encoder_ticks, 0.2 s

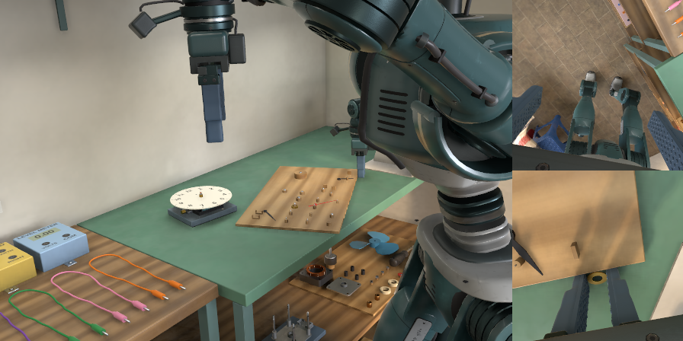R joints -48 45 64 59 61 -82 -49, -5 -736 13, -3 1 -100, -31 -95 0, 20. L joints 126 38 -98 105 -59 97 -114, 392 140 410, 0 0 -100, 0 -100 0, 110. Torso joints 448. Base. Camera 352 837 571, -1 -95 -32, -100 3 -5
1502,2560,2776,2719,2745,1113,1494,20,3486,2483,929,3241,1379,3150,755,110,448,0,0,2048

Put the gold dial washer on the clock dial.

1502,2559,2776,2719,2745,1113,1494,15,3486,2483,929,3241,1379,3150,755,110,448,0,0,2048
